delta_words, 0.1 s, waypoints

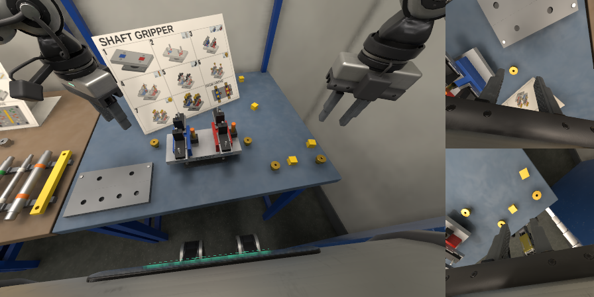R 253 240 259, -1 100 0, 95 1 -32, 34. L -260 262 275, 0 100 0, -88 0 48, 50. Base. Head -6 54. Camera 426, 0 81 58, 100 0 0

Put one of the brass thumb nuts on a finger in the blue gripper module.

R right 0 L right 16 down 46 away 22 ccw 36 B500500500 E500499
